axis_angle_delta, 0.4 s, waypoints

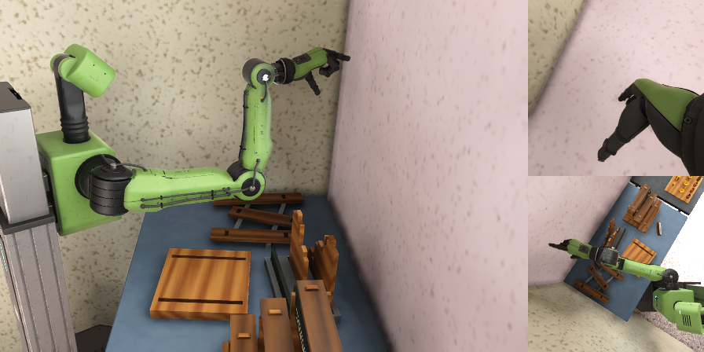R 650 -291 492, 83 -7 -55, 50 -34 80, 72, tips 15 -12 123, 15 106 124, 6 43 75, -10 40 66. Base. Camera -263 -1188 800, 55 71 -44, 80 -60 4

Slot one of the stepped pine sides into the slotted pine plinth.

position: -4.5 -9.5 -4.0; rotation: -0.23 -0.97 -0.09 29.0; gripper: 7.2; thumb: 0.0 0.0 0.0; index: 0.0 0.0 0.0; middle: 0.0 0.0 0.0; ring: 0.0 0.0 0.0
